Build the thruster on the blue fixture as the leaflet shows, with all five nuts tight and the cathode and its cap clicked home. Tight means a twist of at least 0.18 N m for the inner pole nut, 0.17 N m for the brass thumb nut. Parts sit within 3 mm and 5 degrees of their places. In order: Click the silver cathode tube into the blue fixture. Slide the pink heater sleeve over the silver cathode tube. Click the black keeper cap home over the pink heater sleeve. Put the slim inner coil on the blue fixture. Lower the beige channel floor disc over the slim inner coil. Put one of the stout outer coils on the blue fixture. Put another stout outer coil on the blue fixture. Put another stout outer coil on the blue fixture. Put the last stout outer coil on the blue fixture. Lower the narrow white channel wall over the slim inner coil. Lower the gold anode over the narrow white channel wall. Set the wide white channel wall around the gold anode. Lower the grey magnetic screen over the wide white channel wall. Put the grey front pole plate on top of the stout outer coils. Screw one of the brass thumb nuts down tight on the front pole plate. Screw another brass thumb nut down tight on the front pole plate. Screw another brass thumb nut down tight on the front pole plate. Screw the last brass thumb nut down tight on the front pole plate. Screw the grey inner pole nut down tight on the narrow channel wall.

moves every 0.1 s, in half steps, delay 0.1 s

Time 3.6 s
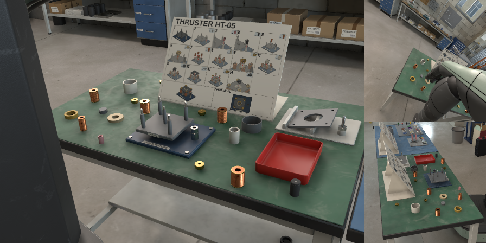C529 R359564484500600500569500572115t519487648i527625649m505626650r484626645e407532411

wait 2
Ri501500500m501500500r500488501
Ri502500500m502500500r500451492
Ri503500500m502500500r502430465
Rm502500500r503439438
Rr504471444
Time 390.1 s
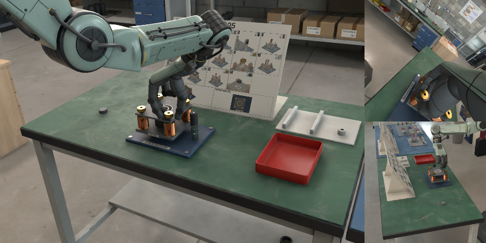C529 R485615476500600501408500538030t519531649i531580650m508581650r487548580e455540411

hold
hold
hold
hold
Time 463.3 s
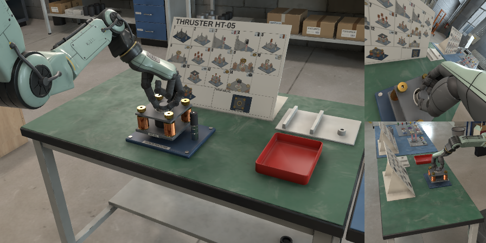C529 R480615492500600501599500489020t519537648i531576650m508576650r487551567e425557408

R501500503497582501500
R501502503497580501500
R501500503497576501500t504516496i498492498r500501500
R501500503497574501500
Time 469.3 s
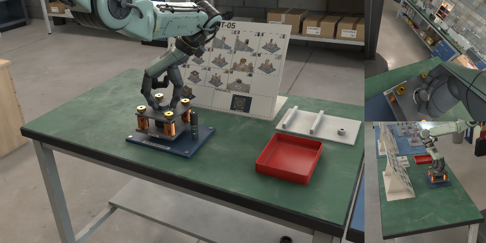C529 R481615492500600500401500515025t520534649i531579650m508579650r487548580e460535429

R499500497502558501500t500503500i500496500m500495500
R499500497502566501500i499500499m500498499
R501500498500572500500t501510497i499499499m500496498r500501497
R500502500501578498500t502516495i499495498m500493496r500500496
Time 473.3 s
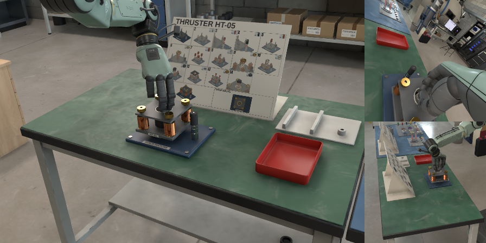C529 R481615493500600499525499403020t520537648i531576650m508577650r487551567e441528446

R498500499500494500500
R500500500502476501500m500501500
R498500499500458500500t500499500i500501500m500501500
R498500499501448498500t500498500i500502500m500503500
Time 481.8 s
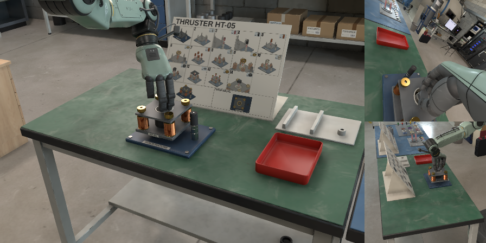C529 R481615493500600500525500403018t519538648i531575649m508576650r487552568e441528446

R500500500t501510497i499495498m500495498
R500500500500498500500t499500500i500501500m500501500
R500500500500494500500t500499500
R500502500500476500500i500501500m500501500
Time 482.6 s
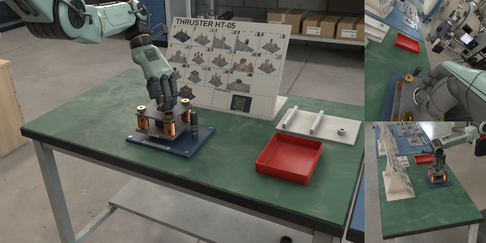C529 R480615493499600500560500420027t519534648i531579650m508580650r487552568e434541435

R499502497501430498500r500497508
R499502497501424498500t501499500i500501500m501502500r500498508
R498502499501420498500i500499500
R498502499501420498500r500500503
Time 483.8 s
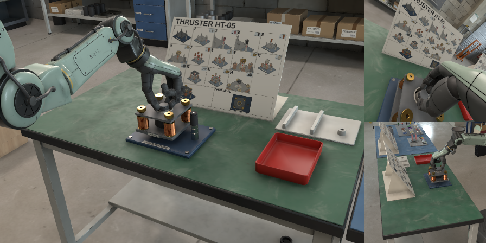C529 R480615492500600499576500565029t520533648i530581650m508581649r487548579e423562391

R503500499502446501500t499494501i500502501m500502501
R501502498502446501500i500499500
R501502498500446500500i500499500
R503502499500446500500
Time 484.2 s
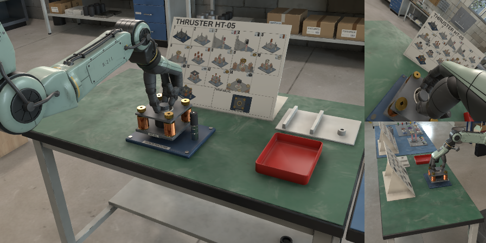C529 R480615492500600499543500590035t520528649i531583650m508583650r487549580e426562390

R503502499502446501500
R503502499502442501500t499500500
R503502499500440500500
R503502499499438502500t499501500
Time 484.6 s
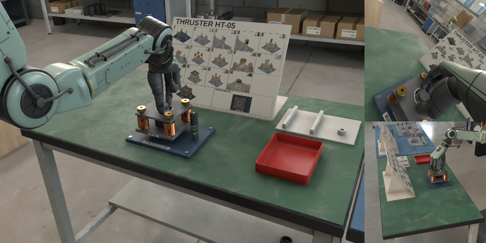C529 R480615492501600500501500600036t520528649i531583650m508583650r487549580e432561394

R502502501499434502500
R504502500499430502500t499501499m500500499
R503502499499424502500t499501499
R502502501499420502500
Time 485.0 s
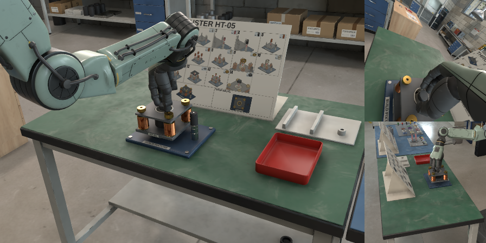C529 R481615492501600500450501586034t519529648i531583650m508583650r487549580e443555404

R502502501499422502500t500501500
R502502501499424502500
R500502500497428501500
R500502500497434501500t501500500
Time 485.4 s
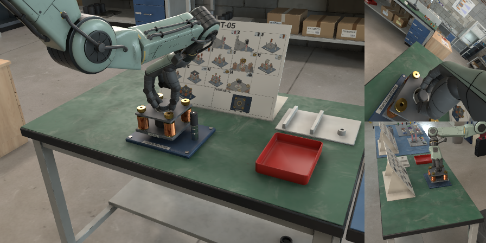C529 R481615492500600501410500544033t519530648i531583650m508583649r487549580e455544419

R500502500497442501500
R503502499498446499500
R500500500500464500500
R500500500500486500500
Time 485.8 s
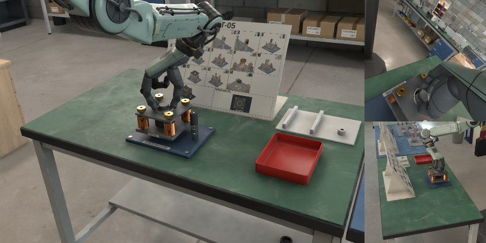C529 R481615492500600500400500507033t520530648i531582650m508583649r487549580e461532431

Ri500500499
hold
Ri500498500
Rt500503500i500495500m500496500
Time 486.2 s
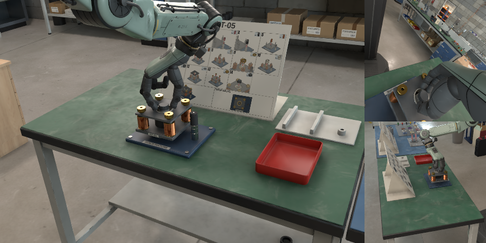C529 R481615492500600500400500506033t520530648i531582649m508583649r487549580e461532431

R502502501500504500500t500507500i500492500m500493500
R500502500500522500500t500509500i500496500m500491500
R498502499500544500500t499504500i500501500m500496500
R501500498500556500500t500499500i499500500m500499500
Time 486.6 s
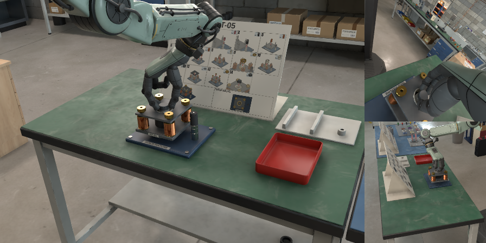C529 R481615492500600500403500523023t519535649i531577650m508577650r487549580e459537426

R501502498500564500500t502515496i499492498m500492497r500500498
R499502497500572500500t505530489i498484495m499485493r500500496
R499500497503576499500t505538483i497480493m499480490
R498500499503580499500t505536484r500500496
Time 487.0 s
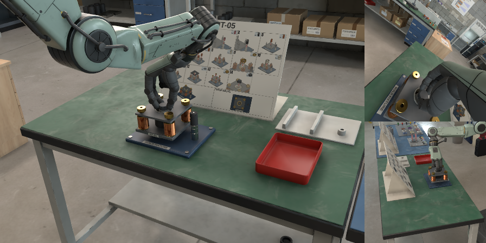C529 R481616492500600499427501569018t519538648i531576649m507576649r487549576e450550411

R498500499502580501500t505536484i497480493m500480491r500500497
R497500501502578501500r500500497
R497500501501576498500r500501497
R497500501501570498500t505535485i496482494r500501497
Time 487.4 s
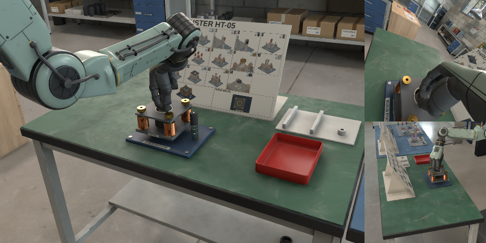C529 R481616492500600499478501598018t519538648i532575649m509577650r487549573e437559398

R497500501501566498500t505534486i496483494m498481492r500501497
R497500501501564498500t505531488i496484495m498482493r500501497
R497500501501560498500t505529489i497485495m499483493r500501497
R499500502501556498500t504528489m500484493
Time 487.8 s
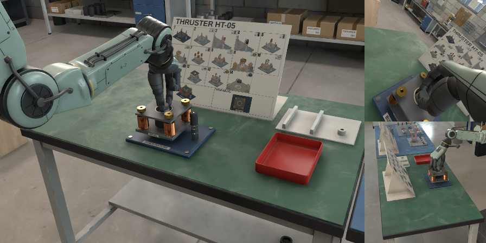C529 R480616492500600500526500597018t519538648i531575650m507576650r487550569e428562391

R500500500501554498500t505526490i498486495m500485493r500501498
R500500500500554500500t505526491i497487496
R499500502500554500500t505525491
R499500502501556498500t505526490
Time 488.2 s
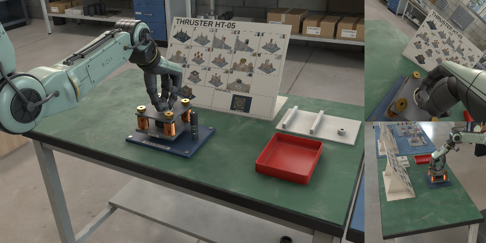C529 R480616492500600500563500578019t518538648i531575650m508577650r487551567e424563390

R500500500500556500500
R500500500500554500500t506528490i498486495m499484493
R500500500498554499500t507530489i498485495m499483493
R500500500498554499500
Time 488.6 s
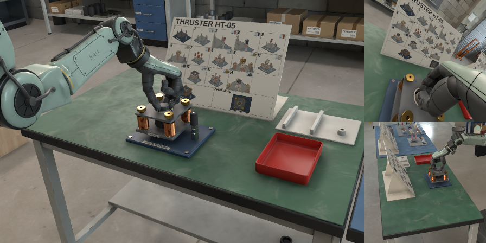C529 R480616492500600500589500546018t516538648i532575650m508576650r487551567e423562394

R499500502500556500500t509529489
R499500502499556502500t511528489m499485493
R501500503499554502500
R500500504500554500500t512527490i496486495m499486494
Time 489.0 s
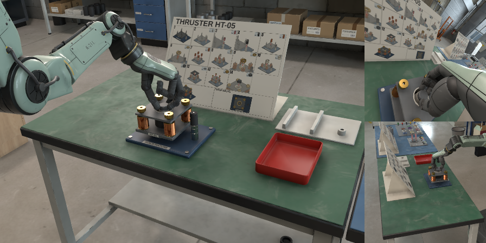C529 R480616492500600501600500506017t514538647i533575650m507575649r487551567e424559403

R500500504498556499500
R501500503497556501500t515527491
R500500507499556502500i496484495m500490496
R502500508501556503500t515526491m501493497
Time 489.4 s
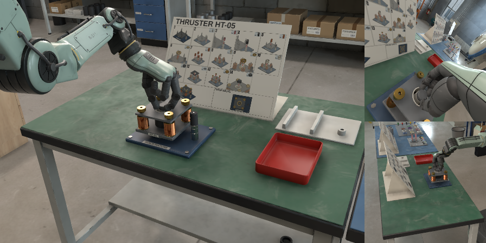C529 R480616491501600500593499464015t514539647i531576650m507570648r487551567e427554416

R503500511501554503500t515525491
R504500509499554502500t516524492i497484495m500494498
R504500509499556502500t517523492
R507498511502556501500t518521493i497485495m500497499
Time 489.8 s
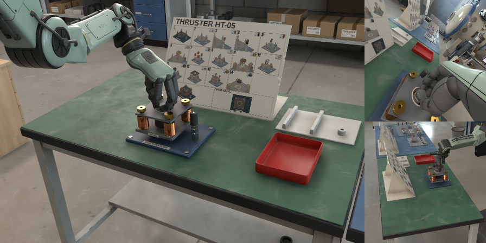C529 R480616491501600499571499430013t513540647i531577650m507569647r487551567e431546429

R509500512502554501500t518519494i497486495m500499500
R508500509501554503500t516518494m500500499
R509500508502554504500t506517495i499488496m500496498
R510500506501548503500t503519494i499487496m500493497
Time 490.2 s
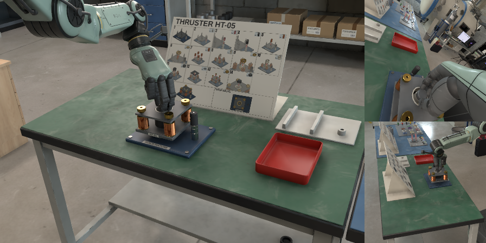C529 R480615492501600500538499407018t517538648i531577650m507573649r487551567e438534442

R507500504501530503500t505525491i498485495m500489495
Rt508527490i497485495m500487494
Rt510527490
Rt511528490i497485495m500486494
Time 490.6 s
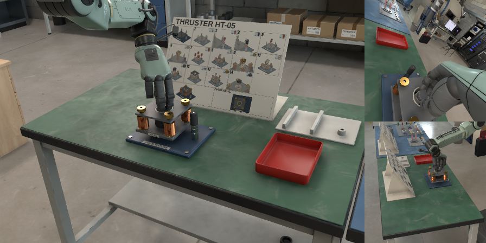C529 R480616492500600499525499403016t512539647i531576650m507573649r487551567e441529446

Rt508522493i498488496m500489495
Rt503507498i499496499m500496498
Rt500499500i500501500m499500500
R505500503502498501500m500501500
R503500502502494501500t501500500i500501500m500501500
R503500502500476500500t501500500i500502500
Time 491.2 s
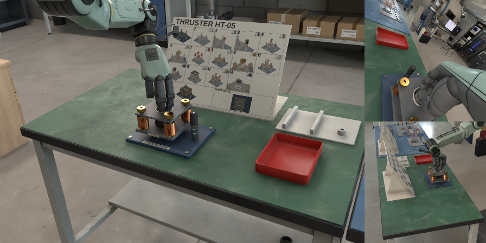C529 R481615492500600500526499404021t511536647i531577650m507575649r487551567e440530445

R502502501500458500500t501498500i500503500m500502500
R500502500502448501500t504494500i500505500m500505500r500499504
R497502501502440501500t507493501m501507500r500498506
R497502501500432500500t506495501i499502500r500499506
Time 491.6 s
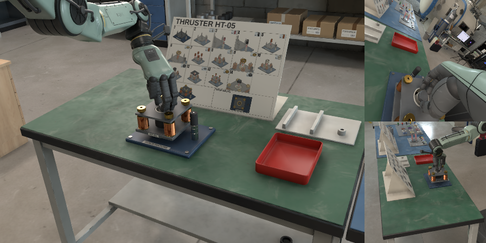C529 R481615493500600500555500417028t514533647i532581650m507579649r487551569e434542434

R498502499500424500500t504498501m501502500r500499507
R498502499500418500500r500499506
R497502498500416500500t501501500r500499505
R498502496502416501500r500499503
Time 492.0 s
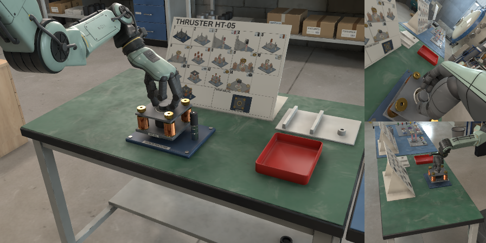C529 R480615493500600499592500461034t519529648i531582650m508583649r487549577e427554416

R499502497503418499500
R499502497503422499500r500500501
R498502499502428501500
R500500500502432501500
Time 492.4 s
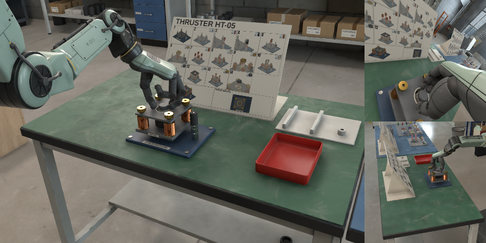C529 R480615492500600499598500520034t519530648i531582650m508583649r487548580e424561399

R501500498503438499500
R501500498503462499500
hold
hold
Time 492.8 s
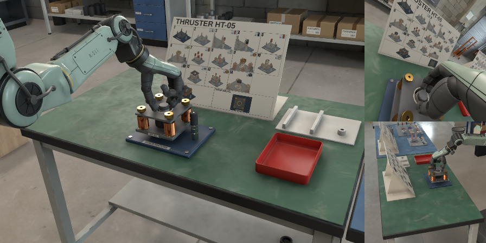C529 R480615492500600500584500554034t519530648i531582650m508583649r487548580e423562393

R499502502
Rt500501500i500499500
Rt500504500i500495500m500496500
R500500500500502500500t500508500m500492500
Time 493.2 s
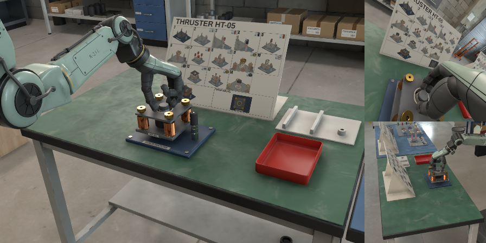C529 R480615492500600500584500554033t519530648i530582650m508583649r487548580e423562393

Rt500506500i500495500m500491500
R500502500500506500500i500495500m500496500
R500502500500522500500t501505499i500497499m500498499
R497500501500540500500t503521494i499490497m499491496r500500497
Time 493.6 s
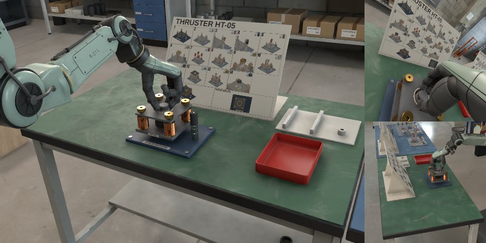C529 R481615492500600500587500549023t519535649i531576650m508577650r487548580e423562394

R499500502500550500500t505535486i497484494m499484492r500500496
R499500502500554500500i497483494m499483492
R501500503498556499500t507536484i497482493m499482492r500500496
R502500501497556501500t509535485
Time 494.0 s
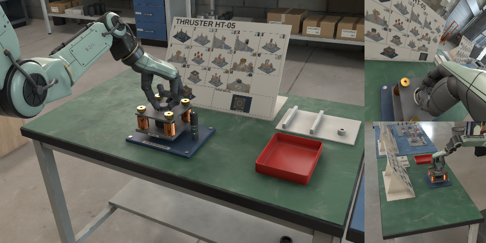C529 R480616492500600501599500514018t515539647i531575649m508577649r487548576e424559403

R502500501499556502500t512535485r500500497
R502500501500556500500t514534486r500501497
R502498501500554500500t516532487i496484494r500501497
R502498504499554502500t517529488m500486493r500501497
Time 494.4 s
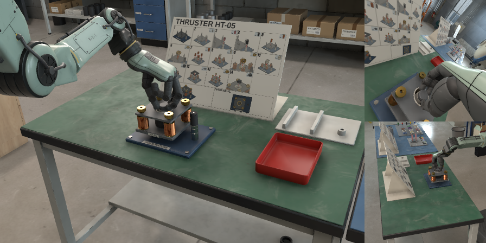C529 R480616492501600501596500472015t511540647i532575649m507574649r487549572e426555415

R501500505499556502500t517528489i496484494m500488494r500501497
R504498509500556500500t517526490i496484495m500492496
R504498509500554500500t518525491r500501498
R507498511500554500500m500496498r500502499
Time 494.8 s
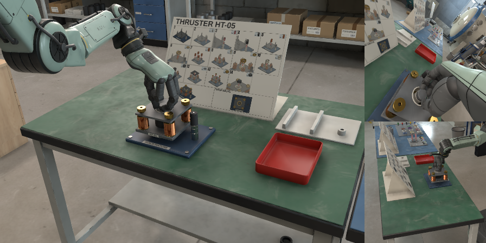C529 R480616491501600500576499435012t511542646i531577650m508569646r487550568e430547428

R509498512501556503500t519523492i497483494m500497500
R511498513502556501500t511520493i498486495m500497499
R513496514502552501500t511518494i498487496m500498500
R514496512502550501500t512513496i498489497m500500499
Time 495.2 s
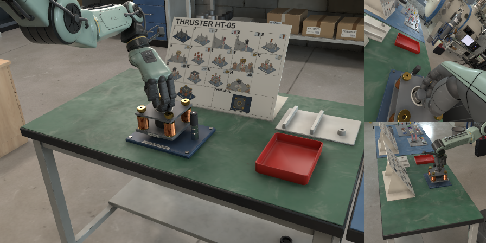C529 R479616491501600499544499410007t508546645i531576649m508567646r487552568e437535441

R513496510502534501500t514514497i498486497m500496500
R511496509t515512498i498487497
Rt515511498
Rt515508499i498490497m500498499
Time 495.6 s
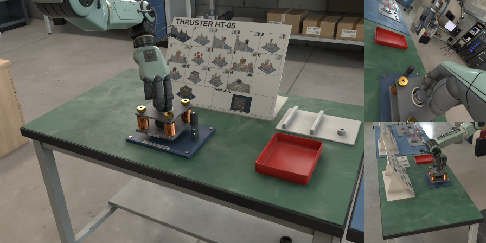C529 R479616491501600499526499403004t505547644i532575650m508567647r487552568e440529445

Rt513505500i498492498m500499500
Rt512499502i498497499m500505501r500499501
Rt512485504i500509500m500516503r500497506
R511498509502498501500t512474504i499516500m500525502r500498508
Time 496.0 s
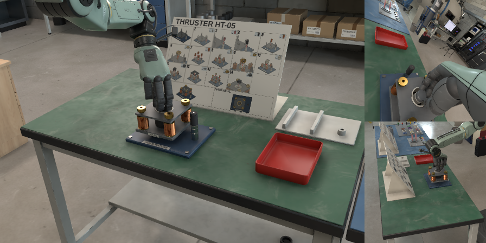C529 R480616492500600499526499403015t508541647i531577650m508573649r487551569e441529446

R509500505502496501500t511475502i500517500m500522501
R503502502502496501500t506481500i500515500m500514500r500499507
R498500499500496500500i500510500
R499484497500492500500t501496500i500507499
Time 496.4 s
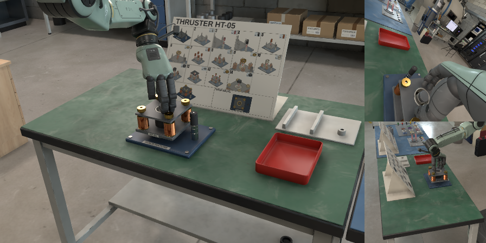C529 R481615493500600499528499404060t520516648i531596650m508594650r487549579e441529445

R503462499502488501500t500499500i500501500m500503500
R510458494502478501500t499501500i500498500m500501500
R522470485500460500500m500499500
R526480478498448499500m500499500
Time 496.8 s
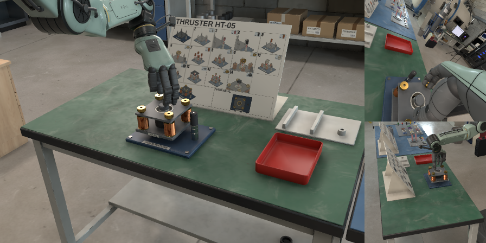C529 R483608491500600500545500411062t520516648i531596650m508596650r487548580e437539436

R519482479500446500500t500501500
R507480479500446500500
R496478479499440497500
R488476481499436497500
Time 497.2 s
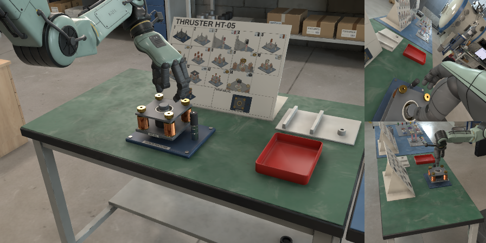C529 R485603487500600500578500438060t520516648i531596650m508596650r487549580e431551421

R480472482500432500500
R475470483500428500500
R472468484501426498500
R468466484501422498500
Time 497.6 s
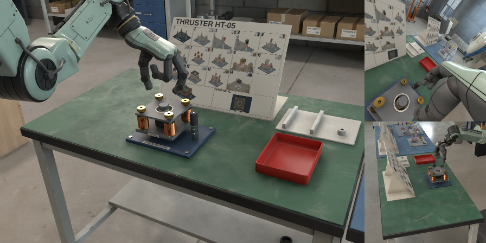C529 R480596483500600500599500486060t520516648i531596650m508596650r487549580e424559404

R466470483500428500500
R465480480500440500500
R474490485502460501500
R487498495502482501500
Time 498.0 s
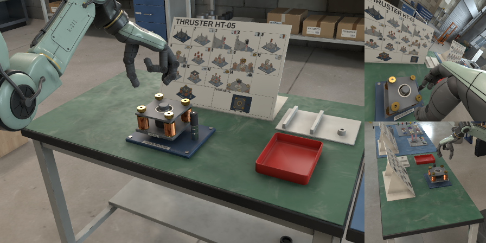C529 R473592479500600500595500530060t520516648i531596650m508596650r487549580e420563389

R497500501
R499500502500500500500
R500500500
hold
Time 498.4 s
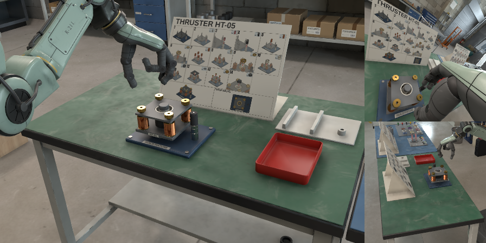C529 R473592480500600500595500532060t520516648i531596650m508596650r487549580e420563389

hold
hold
hold
hold
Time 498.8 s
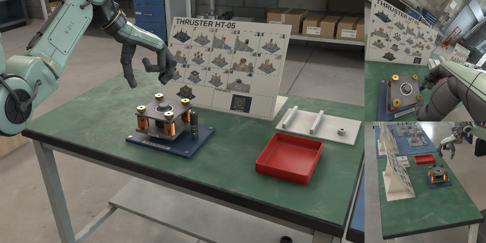C529 R473592479500600500595500532060t520516648i531596650m508596650r487549580e420563389

hold
hold
hold
hold
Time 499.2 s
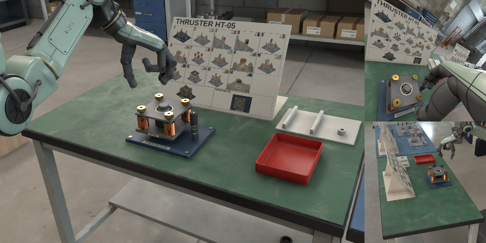C529 R473592479500600500595500532060t520516648i531596650m508596650r487549580e420563389

hold
hold
hold
hold
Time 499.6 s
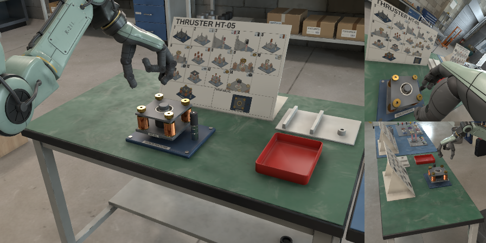C529 R473592479500600500595500532060t520516648i531596650m508596650r487549580e420563389

done
